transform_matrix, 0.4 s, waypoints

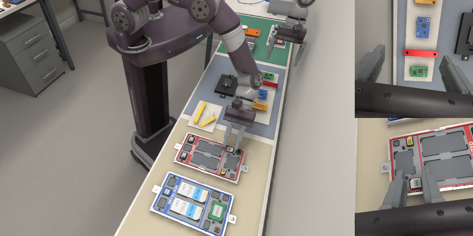R 537 -171 901, 29 -64 -71, -91 -42 0, 28. L 456 220 1012, 9 -24 -97, -95 -31 -2, 94. Camera 756 -625 1550, -49 46 -74, 69 73 0
right matrix: 0.300 -0.908 0.293 0.537 -0.645 -0.419 -0.639 -0.171 0.703 0.003 -0.711 0.901; gripper: 0.028
left matrix: 0.292 -0.952 0.094 0.456 -0.922 -0.306 -0.238 0.220 0.255 -0.017 -0.967 1.012; gripper: 0.094

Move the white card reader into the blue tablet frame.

right matrix: 0.301 -0.907 0.295 0.537 -0.646 -0.421 -0.636 -0.171 0.701 0.001 -0.713 0.899
